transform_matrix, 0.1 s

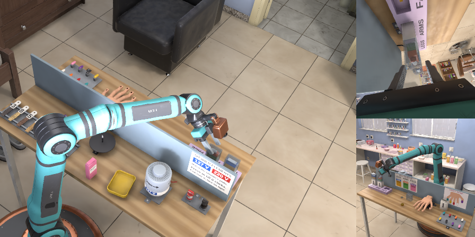R 625 -448 165, 0 -68 -73, 100 1 0, 51. Base. Camera -483 -758 1583, 61 27 -75, 53 -84 13
matrix: -0.007 1.000 0.002 0.625 0.732 0.006 -0.681 -0.448 -0.681 -0.003 -0.732 0.165; gripper: 0.051
base: 0.000 0.000 0.000

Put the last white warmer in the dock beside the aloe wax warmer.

matrix: -0.004 1.000 -0.001 0.625 0.733 0.002 -0.680 -0.426 -0.680 -0.004 -0.733 0.192
